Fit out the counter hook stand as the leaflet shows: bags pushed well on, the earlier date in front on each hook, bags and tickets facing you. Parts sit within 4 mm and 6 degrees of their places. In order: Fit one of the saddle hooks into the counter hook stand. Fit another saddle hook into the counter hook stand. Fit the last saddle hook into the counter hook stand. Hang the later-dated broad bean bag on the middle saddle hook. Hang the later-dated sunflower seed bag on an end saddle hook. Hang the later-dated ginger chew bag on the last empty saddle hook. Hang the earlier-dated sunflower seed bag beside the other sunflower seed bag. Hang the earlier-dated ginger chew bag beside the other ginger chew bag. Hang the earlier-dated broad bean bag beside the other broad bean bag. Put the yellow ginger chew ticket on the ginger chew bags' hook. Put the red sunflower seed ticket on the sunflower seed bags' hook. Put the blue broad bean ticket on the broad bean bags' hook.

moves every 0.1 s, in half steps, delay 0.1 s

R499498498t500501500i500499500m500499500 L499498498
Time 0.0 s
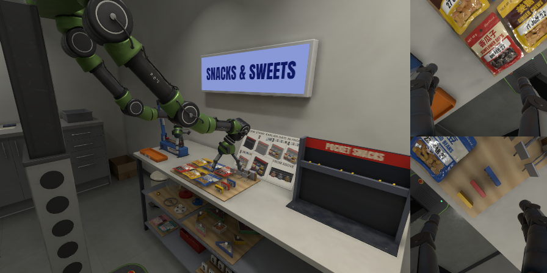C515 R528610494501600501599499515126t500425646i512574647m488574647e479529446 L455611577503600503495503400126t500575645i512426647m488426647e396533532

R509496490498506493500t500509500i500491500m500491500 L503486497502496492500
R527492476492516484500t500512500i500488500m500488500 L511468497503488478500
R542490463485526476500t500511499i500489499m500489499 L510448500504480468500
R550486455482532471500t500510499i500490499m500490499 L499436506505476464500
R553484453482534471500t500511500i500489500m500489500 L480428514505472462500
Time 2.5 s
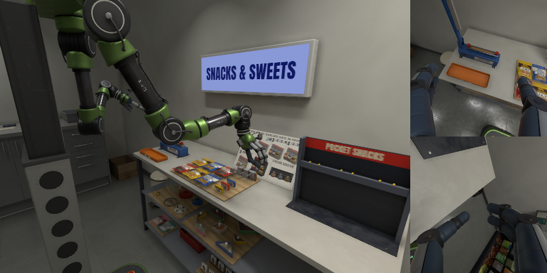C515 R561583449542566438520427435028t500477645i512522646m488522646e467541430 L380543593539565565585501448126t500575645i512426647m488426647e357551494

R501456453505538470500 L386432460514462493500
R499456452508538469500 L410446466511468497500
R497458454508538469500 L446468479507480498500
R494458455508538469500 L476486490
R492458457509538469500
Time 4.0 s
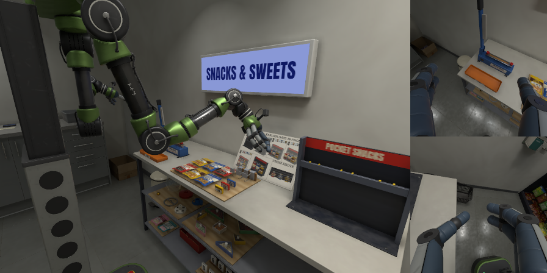C515 R556557423528562426428463442028t500477645i512522646m488522646e455547420 L361532587526557578595500468126t500575645i512426647m488426647e360551487

R480456462519530465500
R480456464519530465500
R480456464519528465500
R480454464519528465500
R482462471515522471500
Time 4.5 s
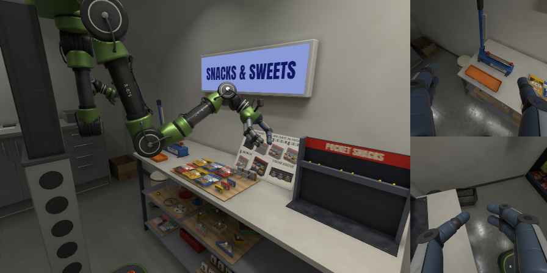C515 R552548416528565429411490456028t500477645i512522646m488522646e451548418 L361532587526557578595500468126t500575645i512426647m488426647e360551487

R488476481
hold
hold
hold
hold
hold
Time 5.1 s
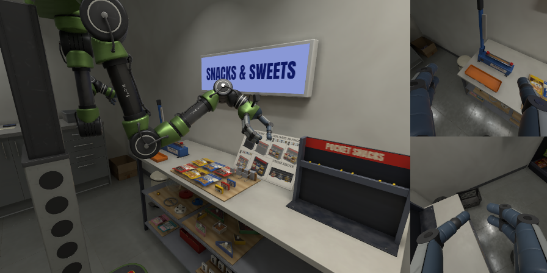C515 R551544413529566430407501463028t500477645i512522646m488522646e448549416 L361532587526558578595500468126t500575645i512426647m488426647e360551487

hold
R497498497 L495498497
hold
hold
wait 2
B503502505
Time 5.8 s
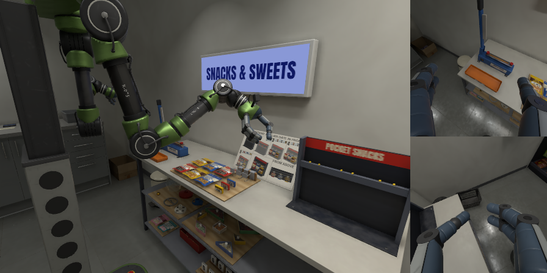C515 R551544413529566430407501463028t500477645i512522646m488522646e448549416 L361532587526557578595500468126t500575645i512426647m488426647e360551487

B511507517
R498498501500502500500 B521514533
B530520548
B537524559
B541527565
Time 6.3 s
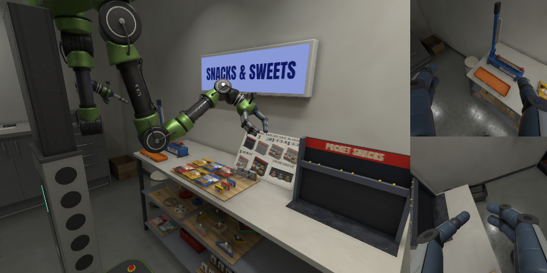C515 R555544444536566434412502453028t500477645i512522646m488522646e453549432 L346531594517557580598500479126t500575645i512426647m488426647e358551495

B541528566
B539527562
B533523554
B525517542
B516510527
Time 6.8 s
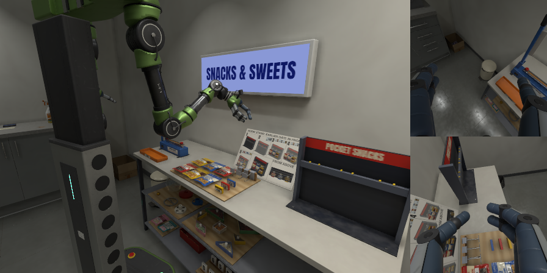C515 R553544511550565443425501434028t500477645i512522646m488522646e456549475 L316532610498558582600500502126t500575645i512426647m488426647e350551513

B507504511
hold
hold
hold
hold
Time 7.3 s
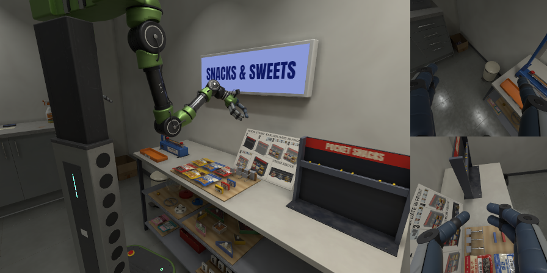C515 R552544517552566445427501432028t500477645i512522646m488522646e456549483 L312531608496557582600500505126t500575645i512426647m488426647e348551516

hold
hold
hold
hold
hold
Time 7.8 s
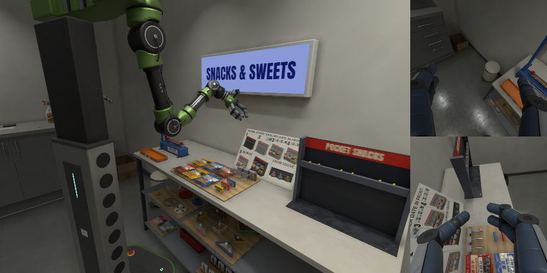C515 R552544519552565445427501432028t500477645i512522646m488522646e456549483 L311532610496558582600500505126t500575645i512426647m488426647e348551517

hold
hold
hold
hold
R499504498 L499504498
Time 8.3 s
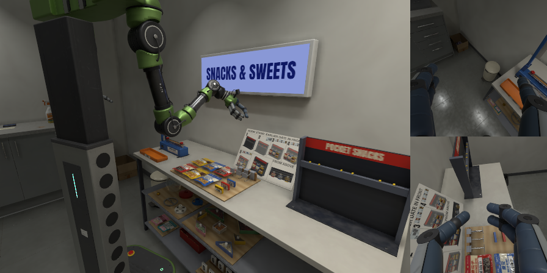C515 R552544518552566445427501432028t500477645i512522646m488522646e456549483 L312532609496558582600500505126t500575645i512426647m488426647e348551517

R499512496e500512500 L499512496e500512500
R499522496e500524500 L499522496e500524500
R499532498e501536502 L499532498e498536501
R498542500e501544502 L498540500e498544501
R498552500e500550500 L498552500e500550500
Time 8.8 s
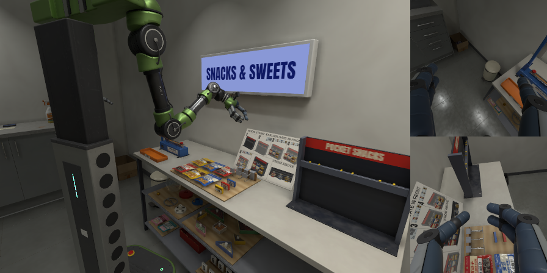C515 R552548518552566445427501432028t500477645i512522646m488522646e456552483 L312536609496557582600500505126t500575645i512426647m488426647e348554516

R499560498e499554498 L499562498e505554495
R499564498e497556497 L499564498e505554495
R500560498e499556498 L499558498e503554497
R500558498e498554500 L500556498e502554499
R499552498e500554500 L500552498e500554500
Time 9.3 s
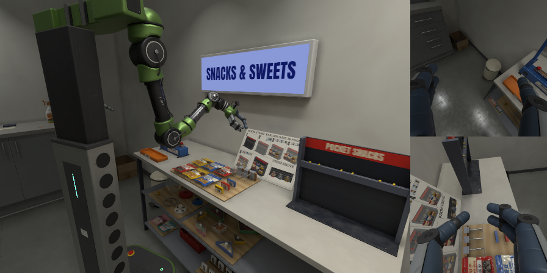C515 R552561518552566445427501432028t500477645i512522646m488522646e456563483 L311548609496557582600500505126t500575645i512426647m488426647e348565516

R499552498e500554500 L500554498e500554500
R499552498e500554500 L499554498e500554500
R499552498e502554500 L499552498e500554500
R499554498e500554500 L499554498e500554500
R499554498e500554500 L499552498e500554500
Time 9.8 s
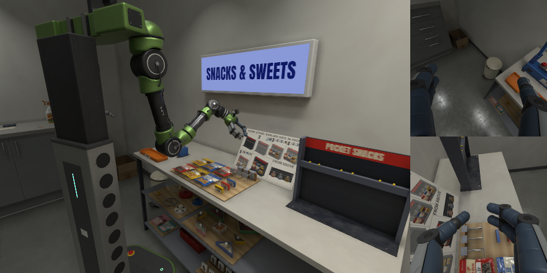C515 R552571518552566445427501432028t500477645i512522646m488522646e456574483 L312558609496557582600500505126t500575645i512426647m488426647e349576516

R500552498e502554500 L499552498e500554502
R500554498e500554500 L499554498e500554500
R500552498e502554500 L499552498e500554500
R499552498e500554500 L499552498e500554500
R499550498e501554502 L499550498e498554501
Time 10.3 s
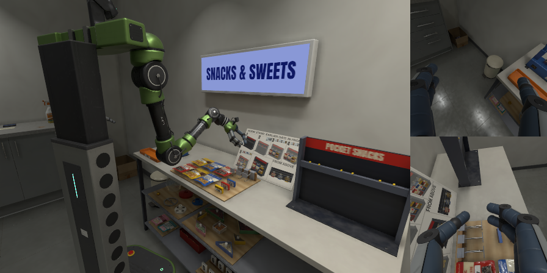C515 R552583518552566445427501432028t500477645i512522646m488522646e456585483 L311570609496557582600500505126t500575645i512426647m488426647e349587516

R499552498e500554500 L500552498e500554500
R498552500e502554500 L500552498e500554500
R498554500e500554500 L500554498e500554500
R498554500e500554500 L499554498e500554500
R500552498e502554500 L499552498e498554501
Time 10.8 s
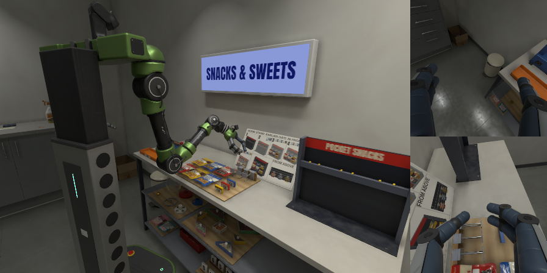C515 R552594518552566445427501432028t500477645i512522646m488522646e456596483 L312581609496557582600500505126t500575645i512426647m488426647e349598516

R500554498e500554500 L499554498e500554500
R500552498e502554500 L498552500e500554502
R499552498e500554500 L498554500e500554500
R499552498e500554500 L499552498e500554500
R499552498e500554500 L499552498e500554500
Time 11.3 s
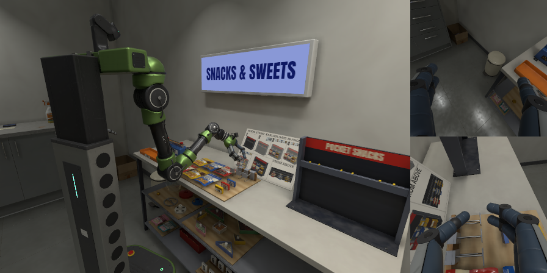C515 R552605518552566445427501432028t500477645i512522646m488522646e456607483 L311592609496557582600500505126t500575645i512426647m488426647e349609516

R499550498e502554500 L500550498e500554502
R499550498e501554502 L500550498e498554501
R500548500e503554503 L500548498e497556503
R500542500e505552505 L499542498e492554506
R500532500e505542505 L498532500e494544507
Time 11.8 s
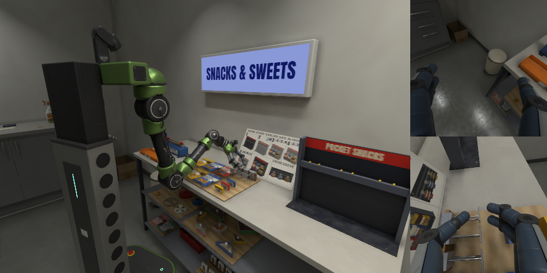C515 R552616518552566445427501432028t500477645i512522646m488522646e456618483 L312603609496558582600500505126t500575645i512426647m488426647e348620516

R499520498e501528502 L498520500e495528503
hold
hold
hold
hold
R506522493t500504500i500496500m500496500
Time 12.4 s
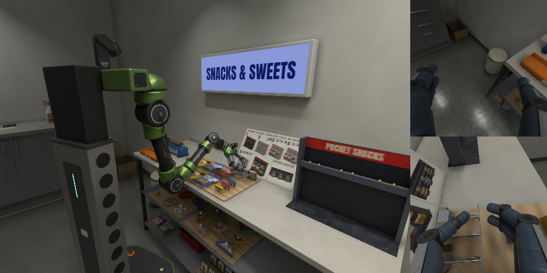C515 R552619518552566445427501432028t500477645i512522646m488522646e456624483 L311606609496557582600500505126t500575645i512426647m488426647e347626517

R511544488
R517554480t500504500i500496500m500496500
R520550476t500504500i500496500m500496500
R515532481t500504500i500496500m500496500
Rt500504500i500496500m500496500
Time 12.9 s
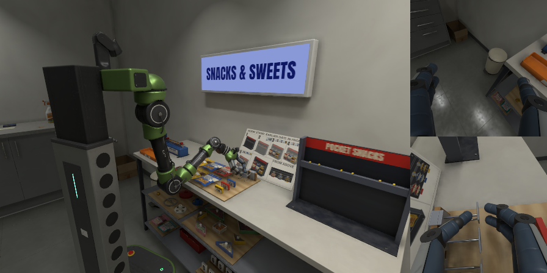C515 R554626516552566445427501432018t500481645i512517646m488517646e454624481 L311606609496557582600500505126t500575645i512426647m488426647e347626517

Rt500504500i500496500m500496500
Rt500504500i500496500m500496500
Rt500504500i500496500m500496500
Rt500504500i500496500m500496500
Rt500504500i500496500m500496500
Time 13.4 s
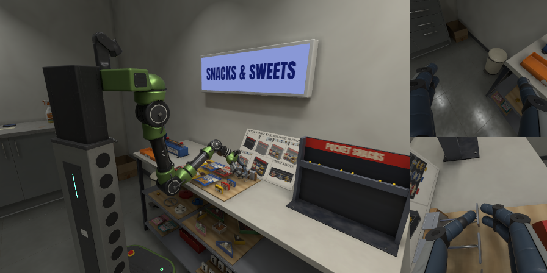C515 R556628515552566445427501432006t500488645i512511646m488511646e454625480 L311606609496557582600500505126t500575645i512426647m488426647e347626517

Rt500504500i500495500m500495500
Rt500499500i500495500m500495500
Rt500505498i500497499m500497499
Rt500516492i500490494m500490494
R500500498t500525485i500483490m500483490
Rt500527483i500481489m500481489
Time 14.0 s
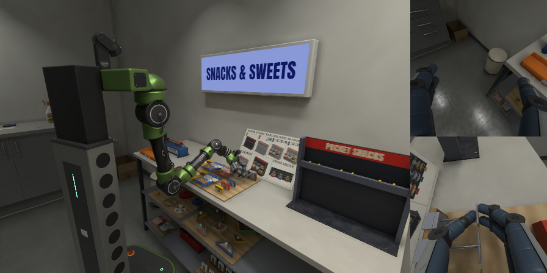C515 R555628515552566445427501432000t500491645i512506646m488506646e454625480 L311606609496557582600500505126t500575645i512426647m488426647e347626517

L499500498
R499490498t500525485i500481490
R499476498m500481490
R499462498
R499452498
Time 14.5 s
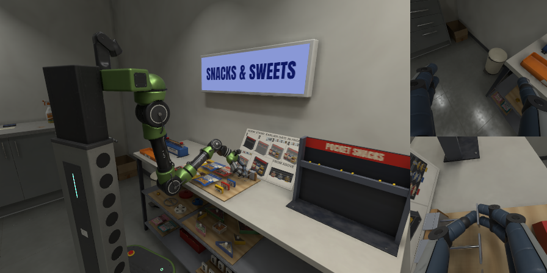C515 R556627514552566445427501432000t500492644i512506645m488506645e454625480 L312606609496557582600500505126t500575645i512426647m488426647e348626517

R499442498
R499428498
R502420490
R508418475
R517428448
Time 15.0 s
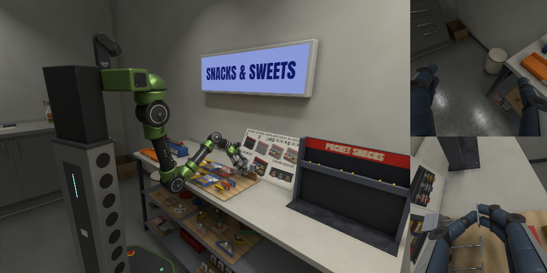C515 R556615514552566445427501432000t500492644i512506645m488506646e458623484 L311606609496557582600500505126t500575645i512426647m488426647e348626517

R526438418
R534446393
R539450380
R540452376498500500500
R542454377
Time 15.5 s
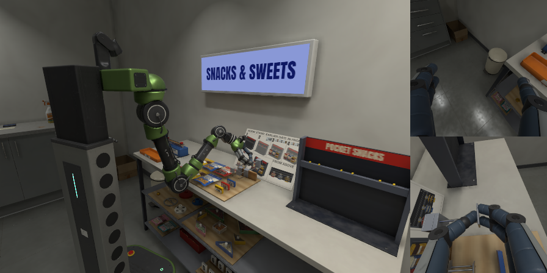C515 R561603498552566446427501432000t500492644i512506645m488506646e464623483 L311606609496557582600500505126t500575645i512426647m488426647e348626517

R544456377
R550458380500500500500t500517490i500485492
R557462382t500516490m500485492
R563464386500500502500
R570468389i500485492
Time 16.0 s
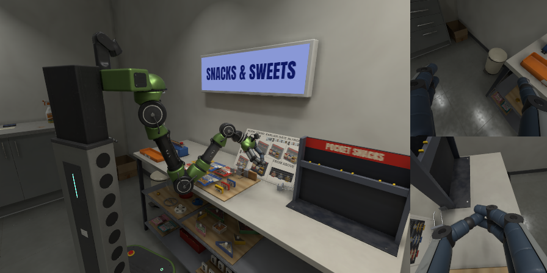C515 R571594474552566445427500432000t500501640i512501643m488502644e473620477 L311606609496557582600500505126t500575645i512426647m488426647e348626517

R577470393
R585472397
R588474400t500514491i500487493m500486493
R592476401t500508495i500492496m500491496
R592476401t500503498i500496498m500496498
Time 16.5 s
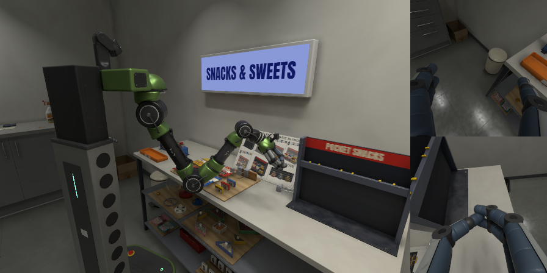C515 R588588452551566445427499432000t500501640i512501644m488502644e488614470 L312606609496557582600500505126t500575645i512426647m488426647e348626517

R594478401t500497501i500501501m500501500
R592478401t500493503i500505502m500505502
R592476403
R592476403
R593476403
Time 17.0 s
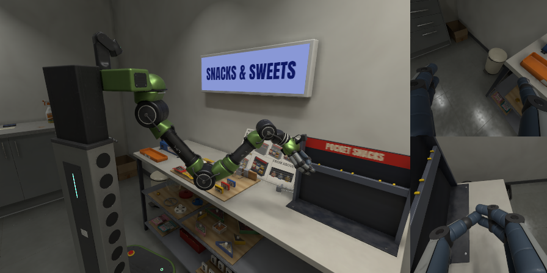C515 R608584432551566445427499432000t500495643i512505645m488505646e502604460 L312606609496557582600500505126t500575645i512426647m488426647e348626517

R593476403t500509496i500493497m500493497
R593476405t500498502i500500501m500499501
R591476405t500498502i500500501m500500501
R591478413t500499502m500500501
R592482426t500503498i500497499m500496498
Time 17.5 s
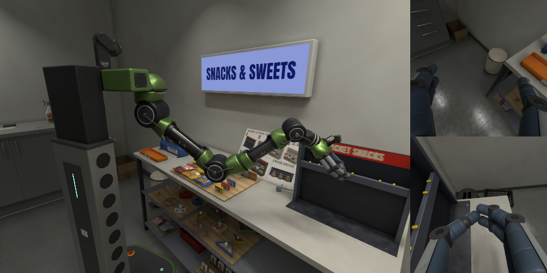C515 R628580412551566445427499432000t500493644i512506646m488505647e515588450 L312606609496557582600500505126t500575645i512426647m488426647e348626517

R594486445t500514492i500488494m500487494
R578492466t500523485i500480489m500479488
R549496483t500520488i500483491m500483490
Rt500511494i500490496m500489495
Rt500504498i500496498m500495498
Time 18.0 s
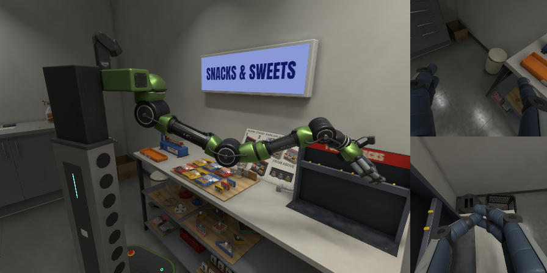C515 R644578401551566445427499432000t500498641i512501644m488500644e525568444 L312606609496557582600500505126t500575645i512426647m488426647e347626517

Rt500498501i500501500m500501500
Rt500495502i500503501m500503501
R496498499i500503501
R487498503491496496500t500493502i500506502m500506502
R475500510478488489500t500483502i500516502m500517502
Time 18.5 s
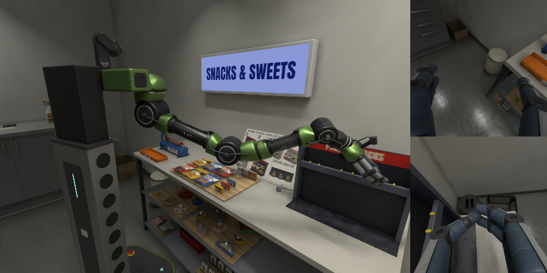C515 R646578401551566445427500432000t500495643i512504645m488503646e526567444 L312606609496557582600500505126t500575645i512426647m488426647e347626517

R461502517467484484500t500476502i500525501m500525501
R454502520461480482500t500479501i500522500m500523500
R451502523458480486500
R451504523456480487500
R451506525455482489500
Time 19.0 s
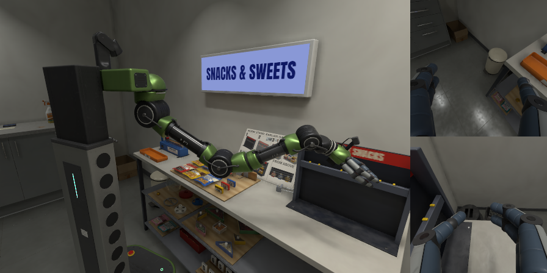C515 R640578404563548439434491425043t500469645i512529647m488529647e517584447 L312606609495557582600500505126t500575645i512426647m488426647e347626517

R448508527455482491500t500501500m500500499
R448508528454482493500t500501500
R447508530454482495500
R447510530454482495500
R447510530453482497500
